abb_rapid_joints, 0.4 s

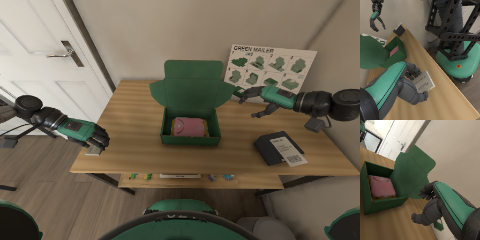R joints 23 101 -36 123 149 -15 -66, 455 -260 188, 32 29 -90, 66 61 43, 53, tips 15 13 124, 21 81 126, 4 81 126, -12 82 121, -27 84 110. L joints 14 90 -29 106 124 -68 -91, 342 350 74, -2 0 -100, 7 100 0, 50, tips 15 -17 124, 21 -82 126, 4 -82 126, -12 -82 122, -27 -78 109. Torso joints 270. Base. Head 1 45. Camera 122 2 518, 63 1 -77, 1 -100 0
T_ROB_R: MoveAbsJ [23.4,100.8,-35.9,123.1,148.9,-14.8,-65.8], vmax, fine, tool0;
T_ROB_R: g_MoveTo 53.4;
T_ROB_R: Set_thumb [14.6,12.7,124.3];
T_ROB_R: Set_index [21.0,81.2,125.7];
T_ROB_R: Set_middle [4.0,81.0,125.6];
T_ROB_R: Set_ring [-12.4,81.9,121.2];
T_ROB_R: Set_little [-27.1,83.7,109.5];
T_ROB_L: MoveAbsJ [14.5,90.4,-29.2,106.1,124.1,-67.8,-91.3], vmax, fine, tool0;
T_ROB_L: g_MoveTo 49.7;
T_ROB_L: Set_thumb [15.3,-17.4,124.2];
T_ROB_L: Set_index [21.2,-82.0,125.6];
T_ROB_L: Set_middle [4.2,-82.1,125.6];
T_ROB_L: Set_ring [-12.4,-82.0,121.6];
T_ROB_L: Set_little [-27.4,-77.9,109.2];
Set_torso [269.7];
Set_base [0.0,0.0,0.0];
Set_head [0.7,45.2];

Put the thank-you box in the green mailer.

T_ROB_R: MoveAbsJ [23.3,100.8,-35.8,123.0,148.8,-14.8,-65.8], vmax, fine, tool0;
T_ROB_R: g_MoveTo 53.1;
T_ROB_R: Set_thumb [14.7,12.7,124.3];
T_ROB_R: Set_ring [-12.4,82.0,121.2];
T_ROB_R: Set_little [-27.0,83.7,109.5];
T_ROB_L: MoveAbsJ [26.8,75.0,-30.9,113.1,108.2,-72.8,-69.3], vmax, fine, tool0;
T_ROB_L: g_MoveTo 35.0;
T_ROB_L: Set_thumb [15.7,-32.7,121.2];
T_ROB_L: Set_index [21.0,-71.9,124.6];
T_ROB_L: Set_middle [4.2,-77.5,125.1];
T_ROB_L: Set_ring [-12.4,-80.8,121.6];
T_ROB_L: Set_little [-27.4,-77.7,109.2];
Set_base [0.0,-0.1,0.0];
Set_head [0.5,45.2];
